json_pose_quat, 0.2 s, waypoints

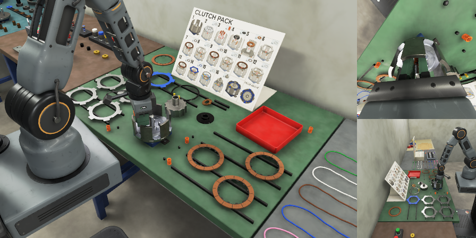R 357 57 69, 1 0 -100, 38 93 0, 12. Base. Camera -58 -631 703, 50 60 -62, 77 -64 -1
{"arm": {"position": [0.357, 0.057, 0.069], "rotation": [0.003, 0.193, 0.981, 0.000], "gripper": 0.012}, "base": [0.000, 0.000, 0.000]}

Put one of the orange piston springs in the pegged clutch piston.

{"arm": {"position": [0.357, 0.057, 0.064], "rotation": [0.002, 0.193, 0.981, 0.000], "gripper": 0.008}}
